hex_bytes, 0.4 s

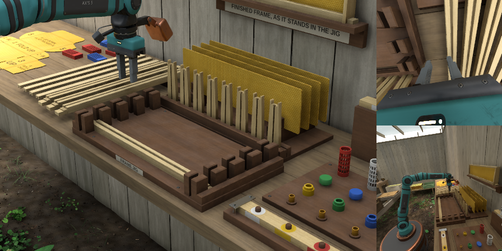R -186 642 1691, 0 100 0, -73 0 68, 38. Base. Camera 1550, -1 43 90, 100 2 0

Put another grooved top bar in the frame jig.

75E9078F37EF80989DA86800800800
